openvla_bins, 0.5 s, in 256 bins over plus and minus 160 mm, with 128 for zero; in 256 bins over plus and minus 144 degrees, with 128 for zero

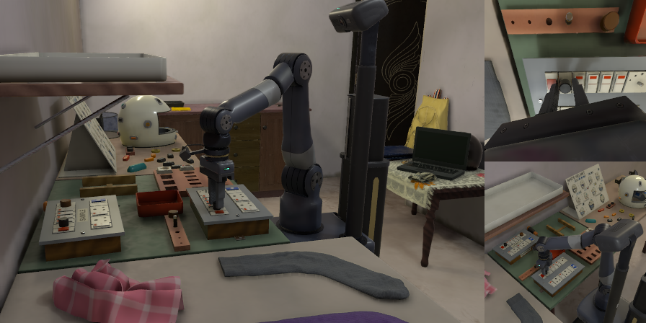R -71 110 1208, -2 97 25, -53 -22 82, 28. Base. Camera 462, 1 -97 -25

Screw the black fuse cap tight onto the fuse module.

129 128 128 128 128 128 24 128 128 128
